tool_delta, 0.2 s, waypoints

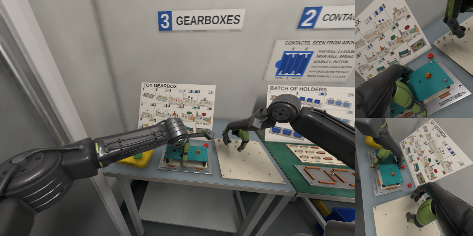R 226 350 395, 2 100 -2, -56 2 83, 38, tips 15 20 124, 24 73 125, 7 73 125, -10 40 66, -21 39 60. L 34 411 405, 8 100 0, -10 1 -99, 96, tips 15 10 124, 21 -106 124, 4 -105 126, -13 -104 121, -28 -104 103. Base. Camera 445, 0 50 87, 100 0 0

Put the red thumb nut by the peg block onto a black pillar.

R500500500500500501501t500499500i500499500m500500500r500500500l500500500 L502500478500499500500t500501500i500500500m500499500r500497500l500500500 B500500500
